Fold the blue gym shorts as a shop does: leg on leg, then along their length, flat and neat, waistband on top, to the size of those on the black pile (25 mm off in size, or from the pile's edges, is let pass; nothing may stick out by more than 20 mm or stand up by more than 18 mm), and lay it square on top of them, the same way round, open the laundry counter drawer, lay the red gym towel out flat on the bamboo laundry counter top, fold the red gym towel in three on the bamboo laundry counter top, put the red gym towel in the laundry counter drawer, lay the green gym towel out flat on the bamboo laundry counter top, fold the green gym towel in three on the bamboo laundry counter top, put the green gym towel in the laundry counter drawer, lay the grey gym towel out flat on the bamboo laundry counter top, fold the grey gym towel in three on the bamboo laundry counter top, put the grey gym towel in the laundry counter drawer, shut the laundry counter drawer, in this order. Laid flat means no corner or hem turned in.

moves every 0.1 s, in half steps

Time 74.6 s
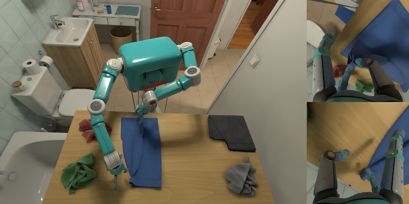C555 R459743293501600492600499498056t500465623i592500612m500535623r404500609e427679362 L486732385469595501595531497000t500499620i575500622m500486621r425500622e566661413

R487474511
R487474511e478478502
R489474513
R489474513
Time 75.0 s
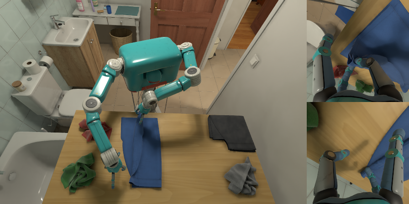C555 R456738295500600492600499498056t500465623i592500612m500535623r404500609e421675363 L486732385469595501595531497000t500499620i575500622m500486621r425500622e567661413

R491474513
R493474511
R495476512
R497480512
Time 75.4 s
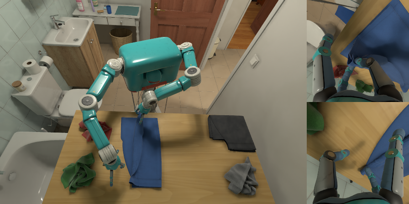C555 R455733297501600492600499498056t500465623i592500612m500535623r404500609e417672364 L486732385469595501595531497000t500499620i575500622m500486621r425500622e567661413

R497486508
hold
hold
hold
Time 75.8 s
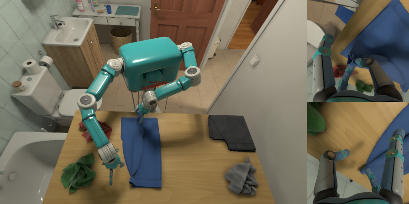C555 R454732298501600492600499498056t500465623i592500612m500535623r404500609e416671364 L486732385469595501595531497000t500499620i575500622m500486621r425500622e567661413

R490490521502500500500t500508500m500492500
R478482544t500512500m500488500
R469476560502502500500t500512500m500488500
R467472563504500500500t500512500m500488500
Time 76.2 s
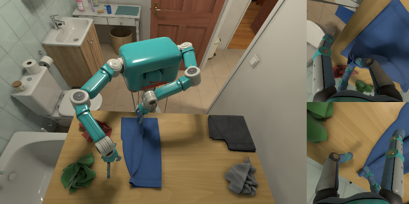C555 R449728307500600494600500497034t500477623i592500612m500525623r404500609e407668368 L486732385469595501595531497000t500499620i575500622m500486621r425500622e567661413

R466470567504500500500t500504499m500493498
R466470571504500500500t500516492i502500498m500476488r503500503
R464470575506500501500t500502499i504500496m500496499r500500499
R462470575t500513494i503500498m500482491r502500502e446468546
